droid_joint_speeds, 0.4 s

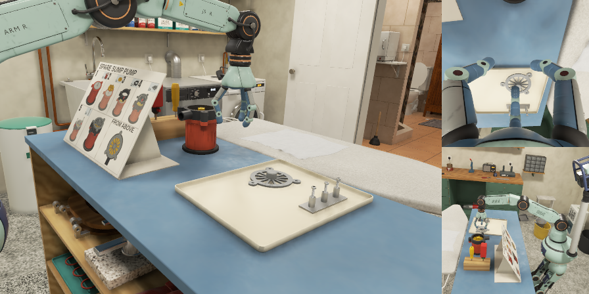R joints 10 58 38 1 79 26, 675 -118 141, 0 0 -100, 81 -58 0, 66, tips 0 -48 147, 33 19 147, -33 19 147. Torso joints 312. Base. Camera -2 -778 358, 65 69 -31, 74 -67 4

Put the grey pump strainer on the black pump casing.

[0.23, 0.25, -0.10, 0.03, -0.13, 0.00, 0.69, 0.000, 0.025, -0.001, -0.009, -0.006, -0.001, 0.009, -0.007, -0.001, 0.000, 0.000, 0.000, 0.000]
